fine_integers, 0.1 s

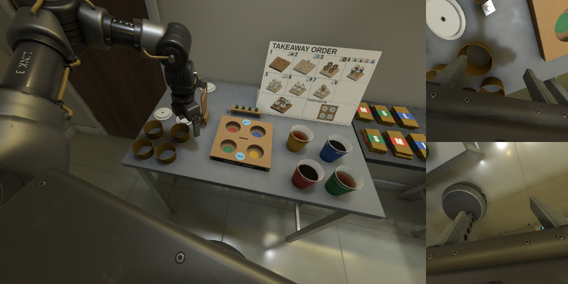R 339 -505 1060, 0 0 -100, 0 -100 0, 110. L 495 286 902, 0 0 -100, -51 -86 0, 100. Base. Head 23 53. Camera 119 29 1379, 56 24 -80, 39 -92 0
33855,-50532,106042,-31404,1,0,11000,49487,28624,90196,30282,-8324,27,10011,0,0,0,3988,9192

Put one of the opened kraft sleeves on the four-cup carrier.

33851,-50551,106038,-31413,1,-1,11000,49711,32498,89284,30773,-6608,-59,10011,-1,-1,0,3982,9192
